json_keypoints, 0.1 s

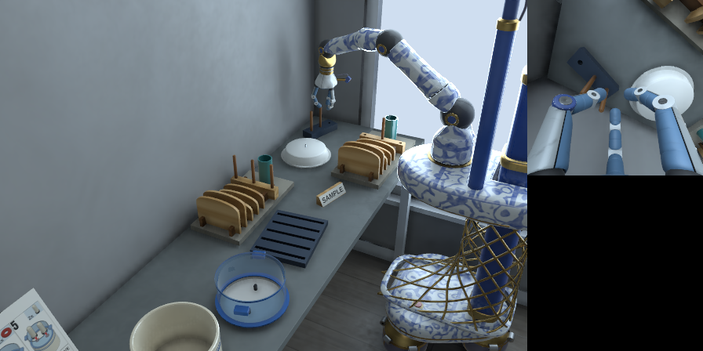R 630 -162 171, 4 -3 -100, 1 100 -3, 30, tips 0 -23 147, 20 12 146, -20 12 146. Base. Camera -242 1723 1133, 46 -71 -54, -86 -51 -5
{"arm": {"points": [625.1, -157.7, 290.7, 629.8, -186.7, 171.7, 630.4, -136.5, 170.1], "thumb": [0.0, -23.1, 146.5], "index": [20.0, 11.7, 146.4], "middle": [-19.8, 11.7, 146.5]}, "base": [0.0, 0.0, 0.000]}

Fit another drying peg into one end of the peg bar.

{"arm": {"points": [670.6, -158.1, 279.0, 677.0, -187.5, 160.1, 677.7, -136.7, 158.5], "thumb": [0.0, -22.4, 146.8], "index": [20.2, 11.4, 146.4], "middle": [-20.1, 11.9, 146.6]}, "base": [0.0, -0.1, 0.000]}
